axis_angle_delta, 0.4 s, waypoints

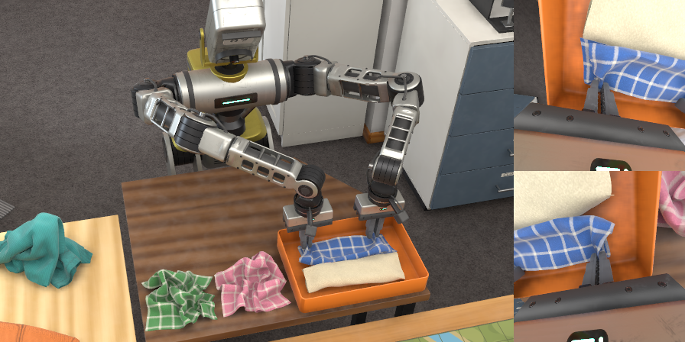R 503 75 823, 0 3 -100, -3 -100 -3, 3. L 512 249 821, 0 -4 -100, -5 -100 4, 7. Base. Camera 1632 -406 2164, -71 22 -67, 28 96 2

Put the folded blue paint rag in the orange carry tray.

right position: 0.0 0.0 -0.4; rotation: 0.98 -0.02 -0.22 0.1; gripper: 1.8
left position: 0.1 0.2 -0.2; rotation: 0.76 -0.58 0.29 0.2; gripper: 3.8
base: 0.0 0.0 0.0
